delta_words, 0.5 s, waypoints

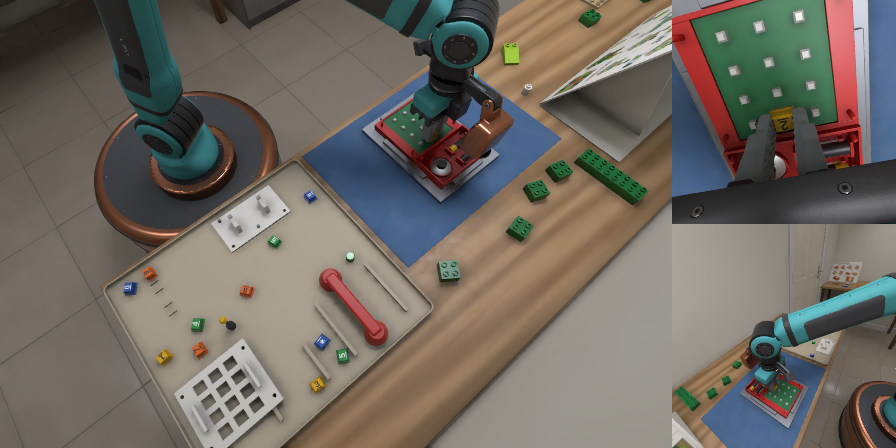R 169 601 478, -1 100 0, 78 1 63, 17. Camera 646, -3 91 42, 100 3 0

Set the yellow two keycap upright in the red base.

R down 2 near 1 open 15
